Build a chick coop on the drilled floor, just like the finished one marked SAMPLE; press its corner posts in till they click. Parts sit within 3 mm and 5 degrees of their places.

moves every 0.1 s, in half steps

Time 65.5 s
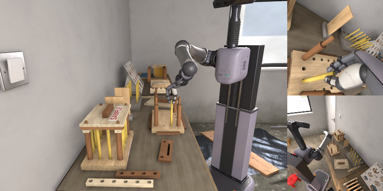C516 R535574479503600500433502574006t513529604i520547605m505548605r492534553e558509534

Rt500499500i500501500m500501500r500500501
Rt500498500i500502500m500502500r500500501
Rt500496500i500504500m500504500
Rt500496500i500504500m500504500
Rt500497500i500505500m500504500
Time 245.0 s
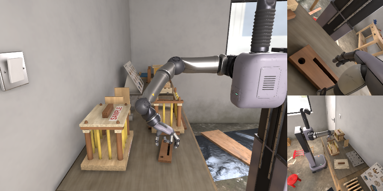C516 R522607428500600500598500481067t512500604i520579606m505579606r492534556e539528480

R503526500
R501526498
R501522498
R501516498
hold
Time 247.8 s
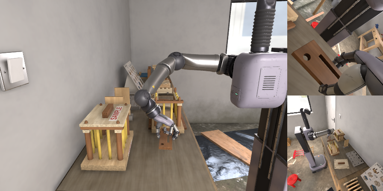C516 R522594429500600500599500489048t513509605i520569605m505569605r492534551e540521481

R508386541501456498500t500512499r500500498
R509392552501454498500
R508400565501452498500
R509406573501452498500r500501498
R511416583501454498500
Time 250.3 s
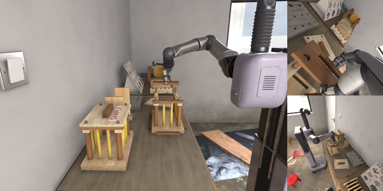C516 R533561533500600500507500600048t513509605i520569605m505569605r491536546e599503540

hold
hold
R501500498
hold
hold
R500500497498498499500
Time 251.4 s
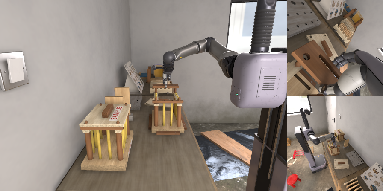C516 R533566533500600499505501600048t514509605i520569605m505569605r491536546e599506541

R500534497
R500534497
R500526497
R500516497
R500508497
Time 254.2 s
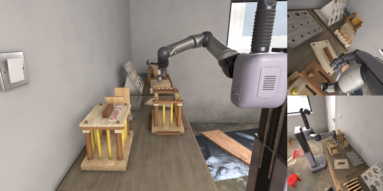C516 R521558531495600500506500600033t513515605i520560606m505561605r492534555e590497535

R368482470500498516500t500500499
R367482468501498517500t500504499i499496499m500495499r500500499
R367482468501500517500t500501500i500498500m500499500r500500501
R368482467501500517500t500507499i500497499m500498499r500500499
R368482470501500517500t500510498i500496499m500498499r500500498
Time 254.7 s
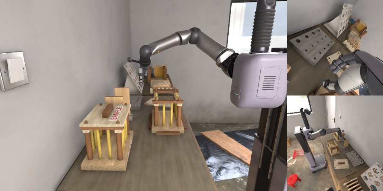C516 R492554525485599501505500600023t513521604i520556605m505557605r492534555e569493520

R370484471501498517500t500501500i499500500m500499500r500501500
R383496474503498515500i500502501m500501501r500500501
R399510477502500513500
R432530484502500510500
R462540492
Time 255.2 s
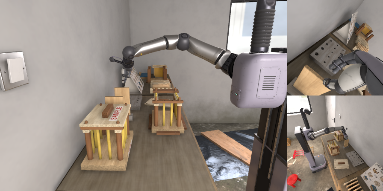C516 R467555519476597501505500600021t513523604i520556606m505557605r492534555e552501505

R487532497
hold
hold
hold
R504500501
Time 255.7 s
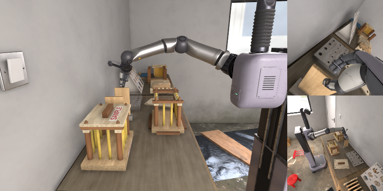C516 R465559519475597502505499600022t513523604i520556606m505557605r492534555e550504504

R507506504500500503500
R507516504
R504526501
R504532498
R503532497
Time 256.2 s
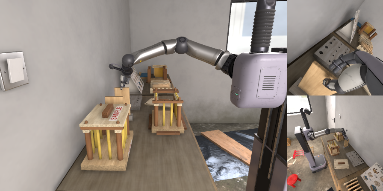C516 R466564520474596502505500600022t513523604i520556606m505557605r492534555e550505505

R501526498
R501520498
hold
hold
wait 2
Rt500504500i500494500m500495500
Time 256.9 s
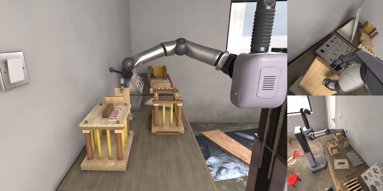C516 R466568520474596502505499600022t513523604i520556606m505557605r492534555e550506505

hold
Rt500504500i500494500m500495500
Rt499504501i500493500m500494500
Rt499503500i500494500m500495500
Rt500504500i500493500m500494500
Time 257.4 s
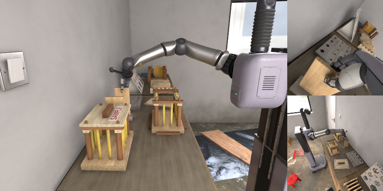C516 R466568520474596502505500600008t513528605i520547606m505549606r492534555e550506505

Rt500506499i500494499m500494499
Rt500501500i500498499m500494500
Rt500505498i499496498m500499499
Rt501506498i499496499r500500498
R503490497t501507498i499496499
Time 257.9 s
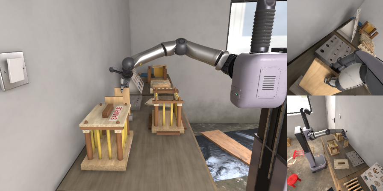C516 R466568520474596502505500600005t512528605i521545606m506546605r492534555e550506505

R503474497r500500497
R503456497m500498499
R501446498
R501444498r500501499
R501450498
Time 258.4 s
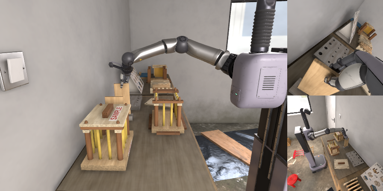C516 R466561520474596502505500600005t512528605i521545606m506546605r492534552e551503505

R503460497
hold
hold
hold
hold
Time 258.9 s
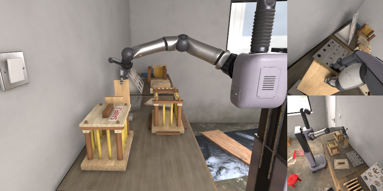C516 R466556520474596502505500600005t512528605i521544606m506546605r492535552e552502505

B499497500
B497487500
B493473499
B489460499
B486450499
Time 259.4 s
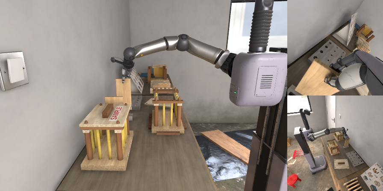C516 R469555529474596502505499600005t512528605i521544606m506546605r492535552e555502515

B485444499
B485441498
B485443498
B486448499
B488457499
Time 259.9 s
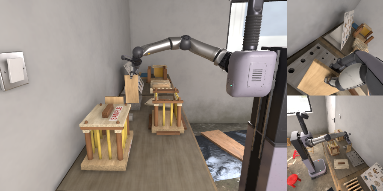C516 R479556561474596502505500600005t512528605i521544606m506546605r492535552e564502545

B492468499
B496482500
hold
hold
hold
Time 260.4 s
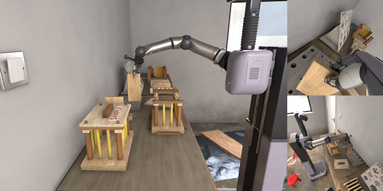C516 R482555569474596502505499600005t512528605i521544606m506546605r492535552e567502554

hold
hold
hold
hold
Rt502506499r500500499
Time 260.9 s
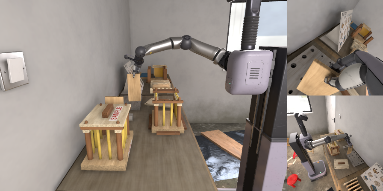C516 R482556570474596502505500600005t512528605i521544606m506546605r492535552e567502554

hold
hold
hold
R509468492
R520440486
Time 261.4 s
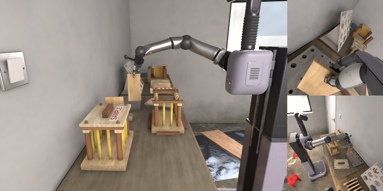C516 R482555570474596502505500600005t513528605i521545606m506546605r492535551e567501554

R546420468
R573418451
R591420439
R601424433
R602428432
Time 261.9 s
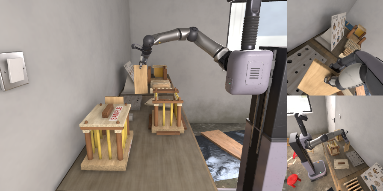C516 R496538560473596502505500600005t513528605i521545606m506546605r492535551e579488558

R602430432
R604430430500502497500
R604430430
R604430430
R601434433
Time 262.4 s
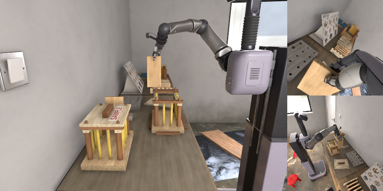C516 R518523546473596502506499600005t513528605i521545606m506546605r492535551e593478560

R591448439
R577470447
R552500463
R529524478
R512532489
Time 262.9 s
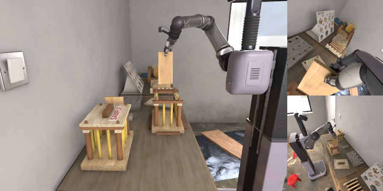C516 R533519536473596502506499600005t513528605i521545606m506546605r492535551e600474560

R504526495
R501518496
R501512496
R501508496
hold
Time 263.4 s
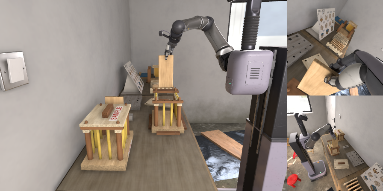C516 R533523536474597502506500600005t513528605i521545606m506546605r492535551e599475561

hold
R501498498
hold
hold
R501504498499506502500
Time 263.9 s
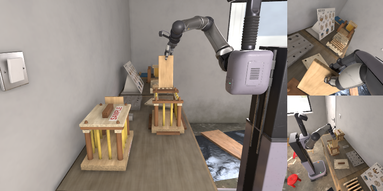C516 R533523536474597502506500600005t513528605i521545606m506546605r492535551e599475561

R500508500499510502500
R500510500497512500500
R500508500497510500500
hold
R501502498500504500500
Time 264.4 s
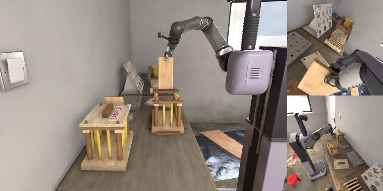C516 R533525536474596502513501599005t513528605i521545606m506546605r492535551e598475560

hold
hold
hold
hold
R501500496
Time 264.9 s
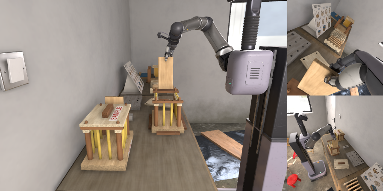C516 R533525536474596502514501599005t513528605i521545606m506546605r492535551e598475560

hold
R500502494
R500502497
R500504497
R501504498
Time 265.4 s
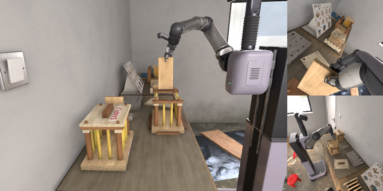C516 R533526536474596503514501599005t513528605i521545606m506546605r492535551e598475560

R501508498
R500512497
R500516497
R501512496
hold
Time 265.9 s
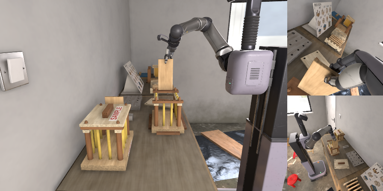C516 R533529536474596502514501599005t513528605i521545606m506546605r492535551e597476560

hold
hold
R501522498
R501548498
R501568498
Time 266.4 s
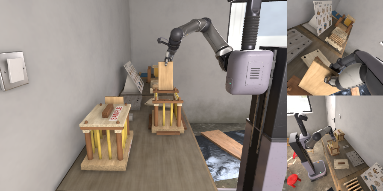C516 R533534536474596503514501599005t513528605i521545606m506546605r492535551e596476561

R500576497
R500578497
R501578498499502502500
R501576498
R503576497
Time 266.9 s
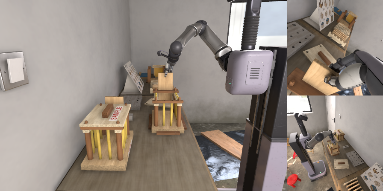C516 R533550536473596502514502599005t513528605i521545606m506546605r492535551e590480561

R503570497
R503560497
R501538498
hold
hold
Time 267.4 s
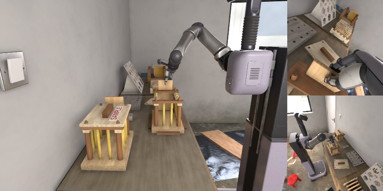C516 R533561536473596502515502599005t513528605i521545606m506546605r492535551e585483560

hold
hold
R503500497500498500500
R503504497
R503510497
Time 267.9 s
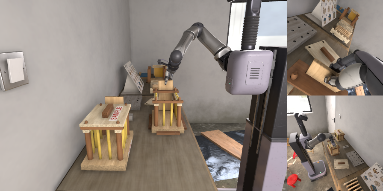C516 R533562536473596502514502599005t513528605i521545606m506546605r492535551e585483560

R503516497
R500518497
R500518497
R500514497
hold
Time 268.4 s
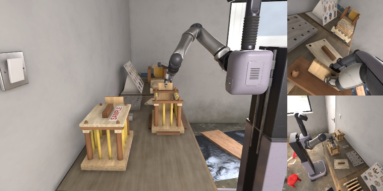C516 R533565536473596502514502599005t513528605i521544606m506546605r492535551e583484559

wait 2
Rt500503499i499499500m500499500
R501502498t499500500i499500500m500499500
Rt500498500i500501500m500502500
R501496498t500497500i500503500m500503500
R500472497t500496500i500505500m500505500
R501448498t500493500i500510500m500508500r500500501
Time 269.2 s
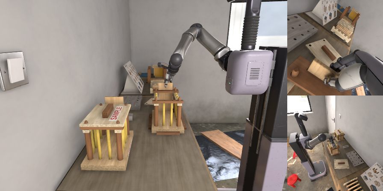C516 R533565536473596502514502599011t512525605i520547606m506549605r492535551e584484560

R500430503t500487500i500515500m500515500r500499503
R501428511501500498500t500491499i500513499r500499504
R500454537501504496500i500509499
R498490564501506493500m499503500r500500502
R497530590499510489500
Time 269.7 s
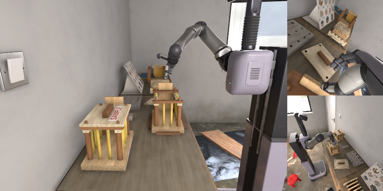C516 R533554540475597502515502599036t512515604i520562605m506564605r492534554e591482564

R496556604499512486500
R495574608499514486500
R496584607499516486500
R497590602499516486500
R498594598497514485500
